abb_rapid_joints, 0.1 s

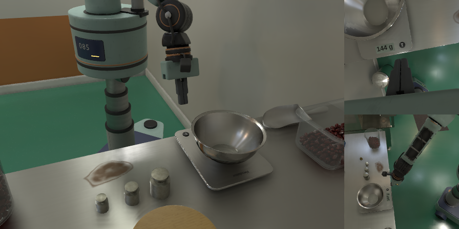R joints -36 59 25 86 -56 27 -130, 466 548 82, 25 24 -94, 70 -72 0, 0. Torso joints 306. Camera 1025 745 441, -78 -32 -54, -39 92 2
MoveAbsJ [-36.0,58.7,25.2,86.2,-55.9,26.6,-129.9], vmax, fine, tool0;
g_MoveTo 0.0;
Set_torso [305.7];

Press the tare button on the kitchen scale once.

MoveAbsJ [-36.1,59.8,25.3,84.8,-55.8,26.9,-130.4], vmax, fine, tool0;
